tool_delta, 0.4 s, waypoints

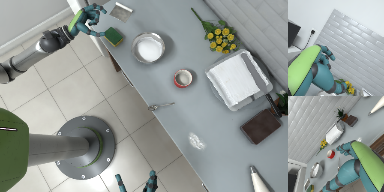R -37 688 -109, -9 15 98, 97 23 6, 96, tips 15 -12 123, 21 106 124, 4 106 125, -13 107 122, -28 104 102. L -164 651 447, 99 14 -10, -14 37 -92, 45, tips 15 -4 123, 15 -84 118, 6 -44 75, -10 -40 66, -21 -39 60. Camera 969, -1 97 23, 100 2 0

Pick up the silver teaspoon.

R500500500 L487532534478500523475t501481484i502518490m500501500r500500500l500500500
